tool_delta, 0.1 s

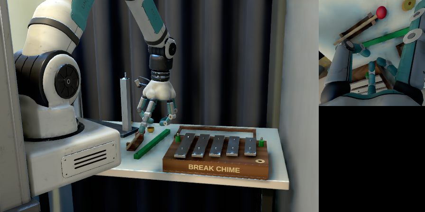R -16 372 1214, -9 100 2, 99 9 -11, 24, tips 0 -20 133, 112 -36 130, 12 16 133, -12 16 133, -111 -36 131. Base. Camera 448, -1 25 97, 100 2 0

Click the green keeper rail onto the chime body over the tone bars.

R503494527501500522499t500500500i501499499m500501500r500501500l497499497 B500500500
